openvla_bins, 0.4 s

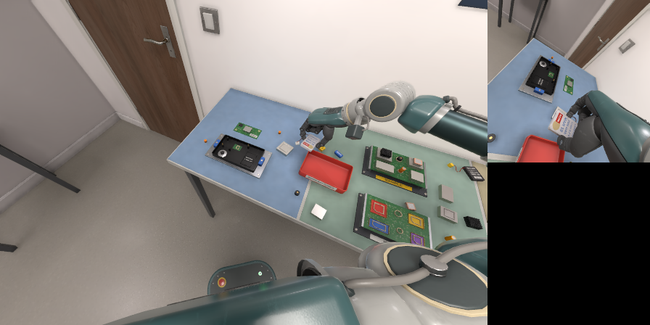R 217 -71 564, 0 54 84, -75 -55 36, 22, tips 15 21 125, 15 72 125, 6 45 63, -10 43 56, -22 42 51. Base. Head -11 57. Camera 586, 0 -55 -84

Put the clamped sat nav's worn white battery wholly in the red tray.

127 128 128 128 128 128 19 128 128 128 128 128 128 128 128 128 128 128 128 128 128 128 115 111 128 128 128
